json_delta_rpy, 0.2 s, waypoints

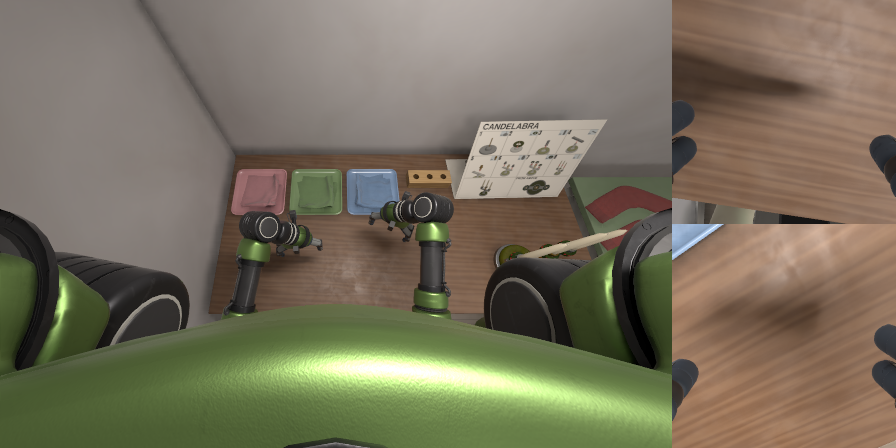R 367 -176 130, 0 -3 -100, -42 -90 2, 105, tips 0 -61 146, 12 61 147, -12 61 147. L 299 113 127, 0 2 -100, 9 -100 -2, 105, tips 0 62 146, 12 -61 147, -12 -61 147. Base. Head 0 69. Camera 87 0 897, 36 0 -93, 0 -100 0

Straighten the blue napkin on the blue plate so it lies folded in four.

{"right": {"position": {"x": -36.4, "y": 4.7, "z": 2.2}, "rotation": {"roll": 0.6, "pitch": 0.5, "yaw": -0.1}, "thumb": {"thumb_x": 0.0, "thumb_y": 0.0, "thumb_z": -0.1}, "index": {"index_x": 0.0, "index_y": -0.6, "index_z": -0.2}, "middle": {"middle_x": 0.0, "middle_y": -0.6, "middle_z": -0.4}}, "left": {"position": {"x": 0.1, "y": 0.0, "z": 0.0}, "grip": 0.84, "thumb": {"thumb_x": 0.0, "thumb_y": 0.3, "thumb_z": -0.1}, "index": {"index_x": 0.0, "index_y": -0.4, "index_z": -0.1}, "middle": {"middle_x": 0.0, "middle_y": -0.4, "middle_z": -0.1}}, "base": {"forward": 0.0, "left": -0.1, "turn_left": 0.0}}
